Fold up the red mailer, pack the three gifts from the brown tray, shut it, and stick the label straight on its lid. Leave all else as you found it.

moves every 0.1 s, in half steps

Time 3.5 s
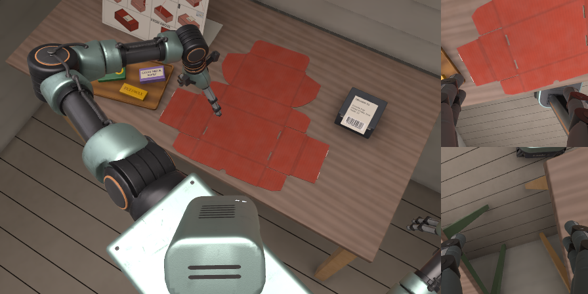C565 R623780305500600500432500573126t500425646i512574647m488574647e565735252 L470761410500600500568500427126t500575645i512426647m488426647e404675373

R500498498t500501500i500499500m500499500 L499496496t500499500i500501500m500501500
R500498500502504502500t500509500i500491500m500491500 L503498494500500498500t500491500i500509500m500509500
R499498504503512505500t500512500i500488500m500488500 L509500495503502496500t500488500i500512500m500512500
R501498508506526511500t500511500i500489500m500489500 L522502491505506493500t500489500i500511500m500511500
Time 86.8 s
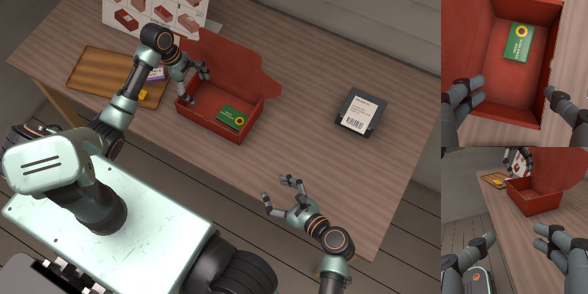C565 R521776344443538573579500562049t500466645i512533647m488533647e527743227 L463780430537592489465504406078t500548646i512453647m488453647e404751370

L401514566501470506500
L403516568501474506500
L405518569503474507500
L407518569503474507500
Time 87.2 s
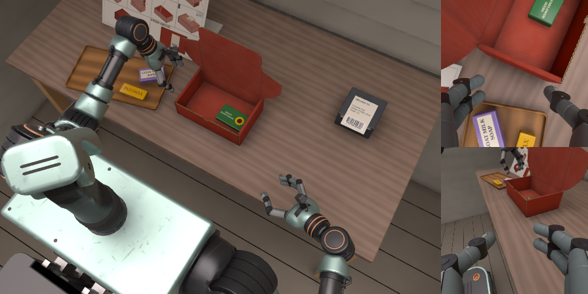C565 R521776344443538573579500562049t500466645i512533647m488533647e527743227 L443783445535594498484504401079t500548646i512453647m488453647e388747377

L409520565503474507500
L416516562501476504500
L427514554501480504500
L446510538501484504500
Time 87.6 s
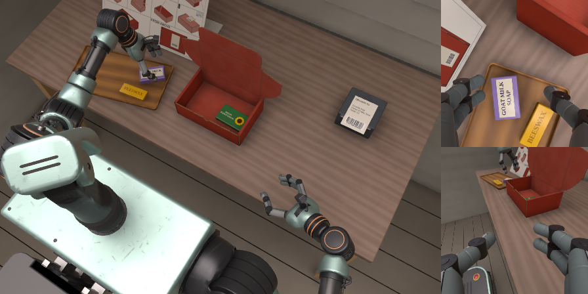C565 R521776344443538573579500562049t500466645i512533647m488533647e527743227 L427787458531595503500504400079t500548646i512453647m488453647e379742382

L466506523502490502500
L484500510
hold
hold
hold
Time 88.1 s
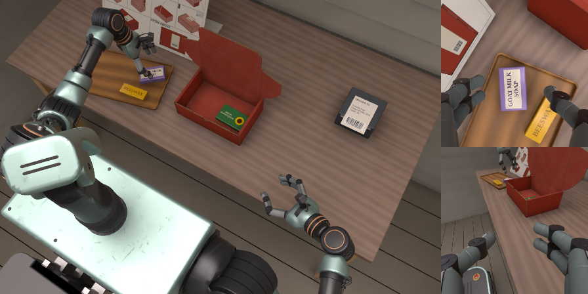C565 R521776344443538573579500562049t500466645i512533647m488533647e527743227 L424788460531595505503504400079t500548646i512453647m488453647e378740383

hold
hold
L503498496
hold
hold
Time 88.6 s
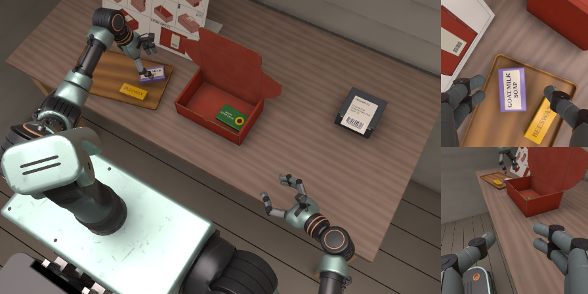C565 R521776344443538573579500562049t500466645i512533647m488533647e527743227 L424788460531595505503504400079t500548646i512453647m488453647e378741383

hold
L496512497t500501500i500499500
L494526497
L492546497
L494554499502502500500
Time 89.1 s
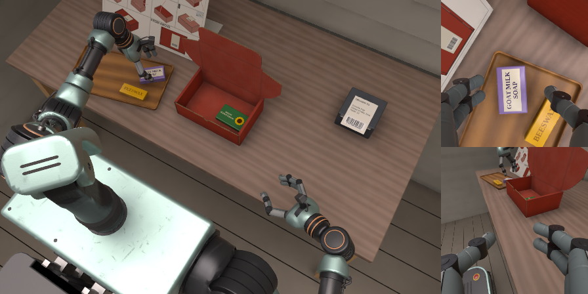C565 R521776344443538573579500562049t500466645i512533647m488533647e527743227 L423793460531595505503504400079t500549646i512452647m488453647e378741382

L496554497
L498544498
L498534500
L498528498
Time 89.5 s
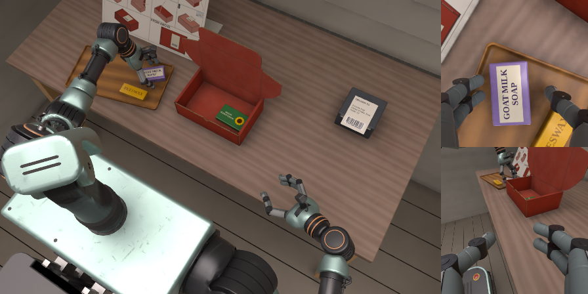C565 R521776344443538573579500562049t500466645i512533647m488533647e527743227 L423803460531595505502505400080t500549646i512452647m488453647e380743381

L498514498500500500500
L498504498
hold
hold
Lt500496500i500504500m500504500
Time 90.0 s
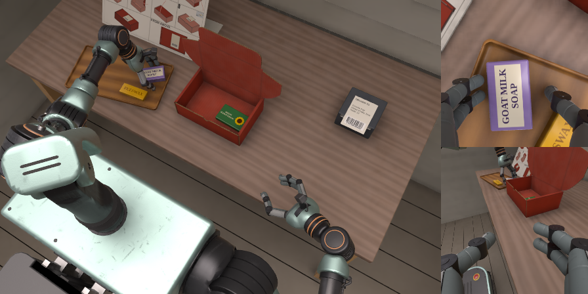C565 R521776344443538573579500562049t500466645i512533647m488533647e527743227 L422805460531595505502505400080t500549646i512452647m488453647e381743381

L500498500t500488500i500511500m500512500
L500498502502502500500i500511500
L500498502502504500500t500491500i500512500m500512500
L498498502502504500500t500489500i500512500m500510500
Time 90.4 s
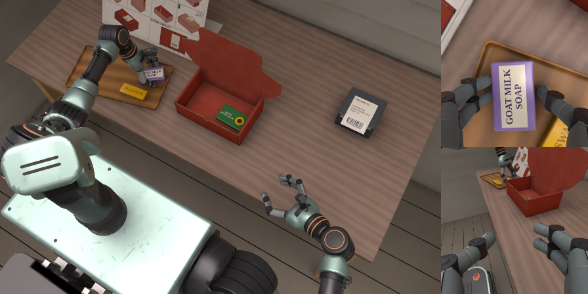C565 R521776344443538573579500562049t500466645i512533647m488533647e527743227 L423805460531595505500505400057t500538646i512464647m488465647e381743381

L498498502502504500500t500498499i500502499m500502499
L498498502t500493499i500504499m500505499
L500500502t500491498i500506499m500506499
Li500507499
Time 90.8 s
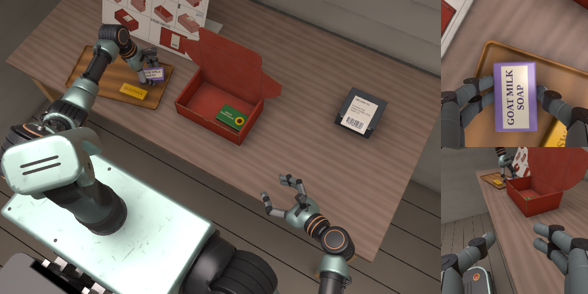C565 R521776344443538573579500562049t500466645i512533647m488533647e527743227 L422805461530595505498506400051t500535645i512466646m488468646e382743382

Lt500491498i500508499m500507499
hold
L498496500t500491499
L498488500m500507499
L498478498
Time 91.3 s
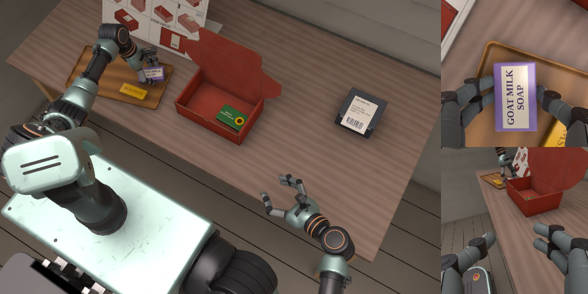C565 R521776344443538573579500562049t500466645i512533647m488533647e527743227 L422804461530595505498506400050t500535646i512467647m488469647e382742382

L500460498500502500500
L500444498
L500436498
L498438498
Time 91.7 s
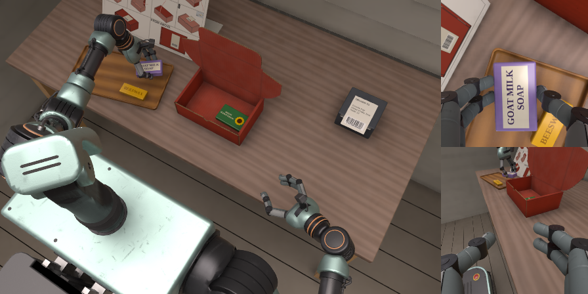C565 R521776344443538573579500562049t500466645i512533647m488533647e527743227 L422795461530595505498506400050t500535646i512467647m488469647e379741383

L498450498
L500466498
L500484498
hold
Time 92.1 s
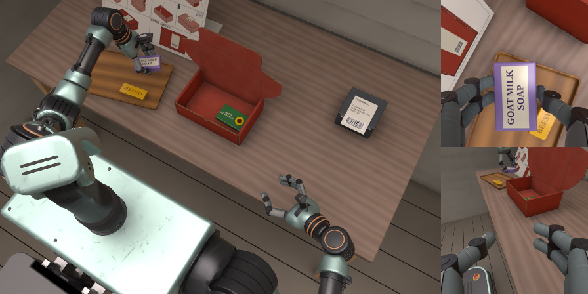C565 R521776344443538573579500562049t500466645i512533647m488533647e527743227 L422788461530595505498506400050t500535646i512467647m488469647e377740383

hold
L507492491500504498500
L519486483500510498500
L538476465499520496500
L556468450499528492500
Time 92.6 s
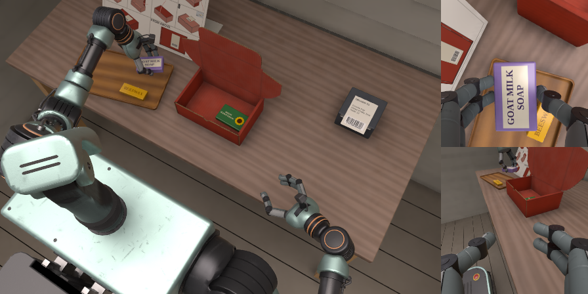C565 R521776344443538573579500562049t500466645i512533647m488533647e527743227 L427786457532595502490506401050t500535646i512467647m488469647e378741383

L572464438500536490500
L583468430498540490500
L592478427498542490500
L596490427498540490500
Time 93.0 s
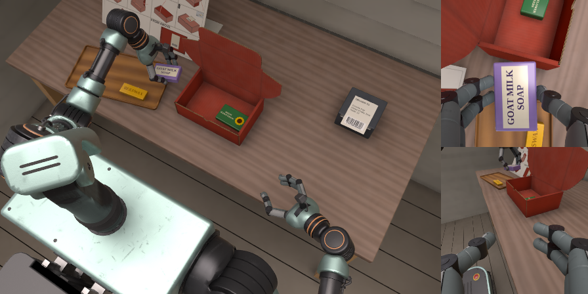C565 R521776344443538573579500562049t500466645i512533647m488533647e527743227 L441780445538592493468506406050t500535646i512467647m488469647e386745379

L595498431498536490500
L595504431497536491500
L588516442499532496500
L577530457500528500500
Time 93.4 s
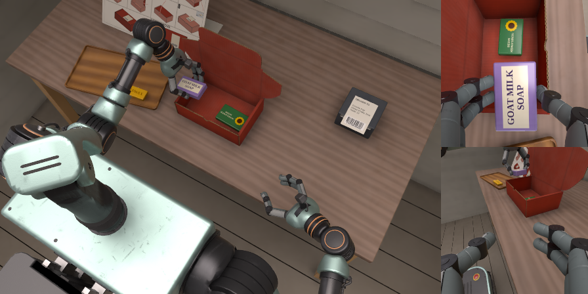C565 R521776344443538573579500562049t500466645i512533647m488533647e527743227 L460780431540590482445508417050t500535646i512467647m488469647e402749374

L553552484505516507500
L527568506510506514500
L510568512510500516500
L505560509508500513500
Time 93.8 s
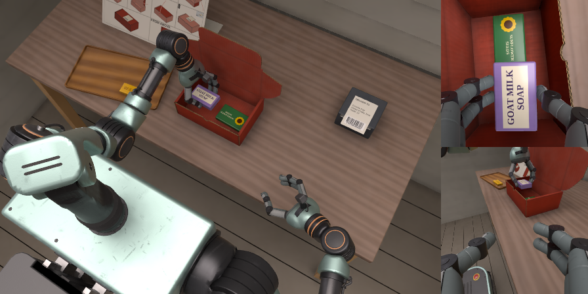C565 R521776344443538573579500562049t500466645i512533647m488533647e527743227 L471794429531593482436507424050t500535646i512467647m488469647e413749371

L501550504507500509500
L500542502
L498534500
L496526499
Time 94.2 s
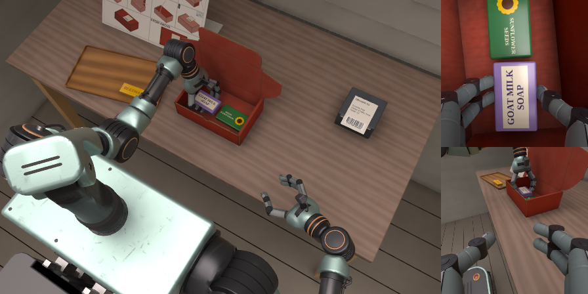C565 R521776344443538573579500562049t500466645i512533647m488533647e527743227 L471804430527595484435506424050t500535646i512467647m488469647e415749370

L498514500
L498504500
hold
hold
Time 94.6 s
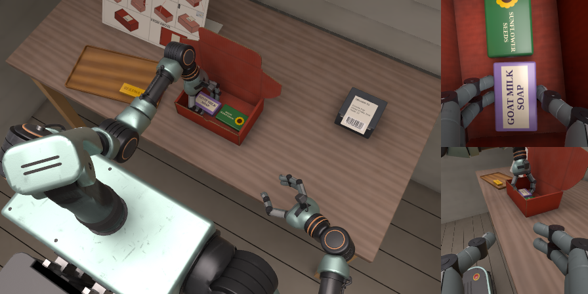C565 R521776344443538573579500562049t500466645i512533647m488533647e527743227 L471806430527595485436506424050t500535646i512467647m488469647e415749370

hold
hold
L496498499
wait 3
Lt500495499i500504499m500504499
Lt500500499i500501500m500501500
L498496500t500502500i500498500m500498500
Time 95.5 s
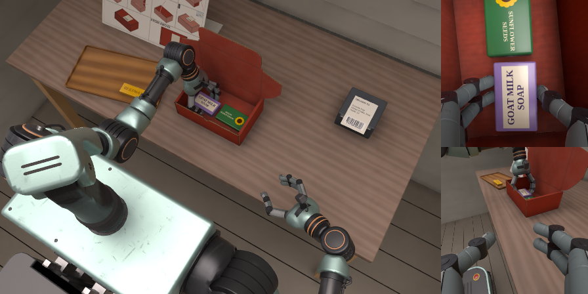C565 R521776344443538573579500562049t500466645i512533647m488533647e527743227 L471806430527595485436506424052t500536645i512466647m488468647e414749370

Lt500503500i500497500m500497500
Li500497500m500497500
hold
Lm500497500
hold
L498496500
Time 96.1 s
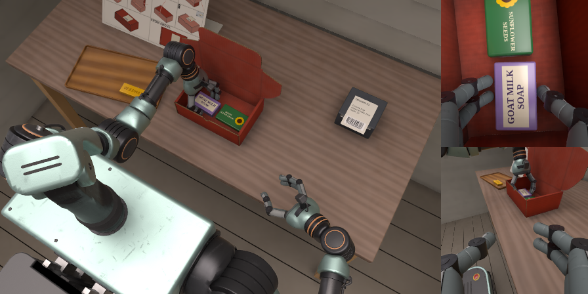C565 R521776344443538573579500562049t500466645i512533647m488533647e527743227 L471805430527595485436506424057t500538646i512464647m488464647e414749370

L498490500
L498478498
L498468498
L500466498
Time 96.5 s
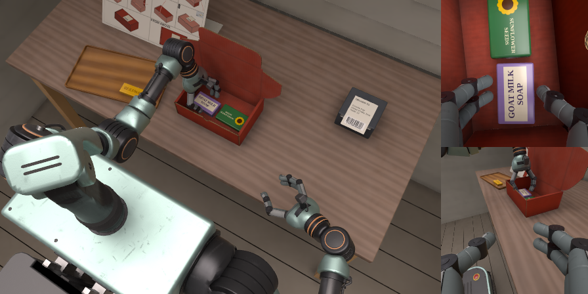C565 R521776344443538573579500562049t500466645i512533647m488533647e527743227 L471801430527595485435506424058t500538646i512463647m488464647e414749370

L498472500
L498482500
L498492500
hold
hold
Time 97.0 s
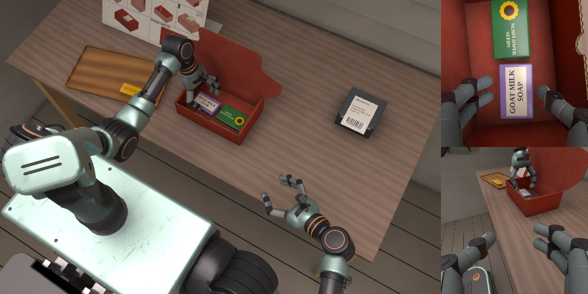C565 R521776344443538573579500562049t500466645i512533647m488533647e527743227 L471798430527595485436506424058t500538646i512463647m488464647e414749370

L496488497498500498500t500499500
L495474495497500493500
L491450491494500489500
L484434485490500484500
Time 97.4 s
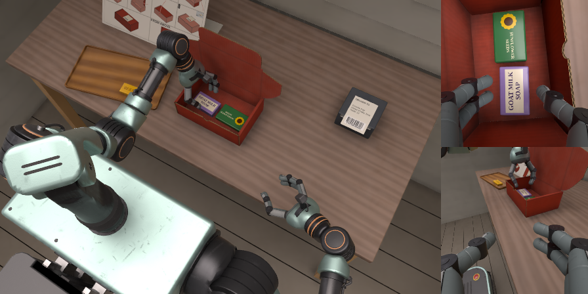C565 R521776344443538573579500562049t500466645i512533647m488533647e527743227 L470791429532593482436507424057t500538646i512463647m488464647e412749371

L463428488489498482500
L442436495490498484500
L417464512493496491500
L401492528498496498500
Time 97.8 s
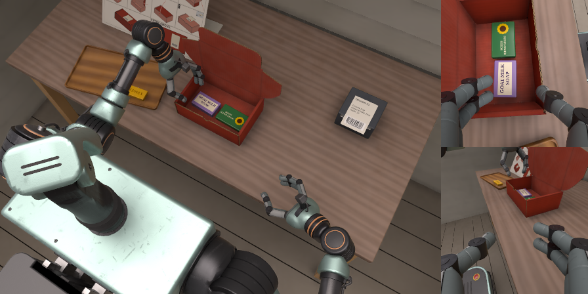C565 R521776344443537573579500562049t500466645i512533647m488533647e527743227 L460781429540589478438509422057t500538646i512463647m488464647e398749374

L394508535500494500500
L394510533500494500500
L392512530500494502500
L392514530502494502500
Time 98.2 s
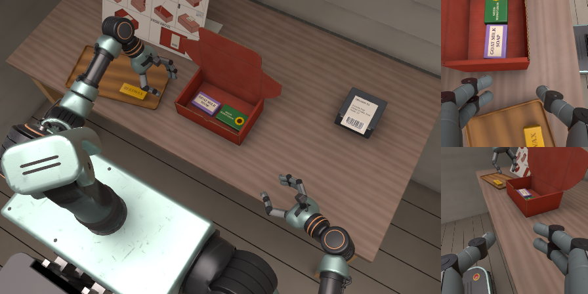C565 R521776344443538573579500562049t500466645i512533647m488533647e527743227 L438783436541589479441508419057t500538646i512463647m488464647e379745378

L390516530502494502500
L393514528502494502500
L403512524500494502500
L418510520500494502500
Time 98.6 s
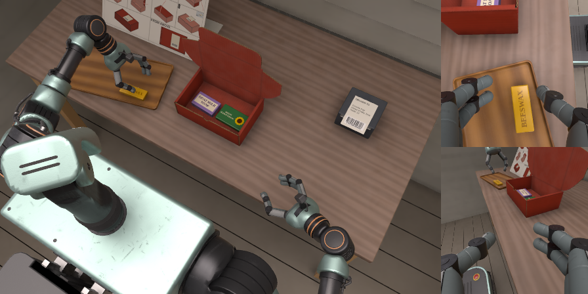C565 R521776344443538573579500562049t500466645i512533647m488533647e527743227 L414787443540590482445508417057t500538646i512463647m488464647e364738379

L443508514502496500500
L464504509502498500500
L486500502
hold
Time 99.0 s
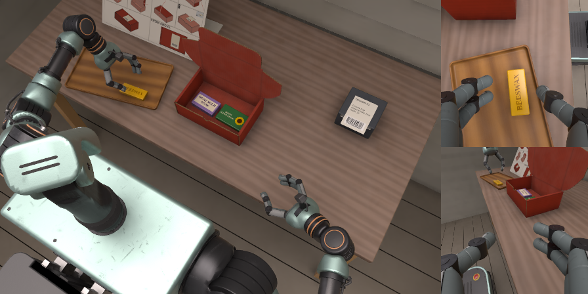C565 R521776344443538573579500562049t500466645i512533647m488533647e527743227 L407788445541590483446508416057t500538646i512463647m488464647e359735379

L500498498
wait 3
L501498496
hold
hold
L500498498
hold
hold
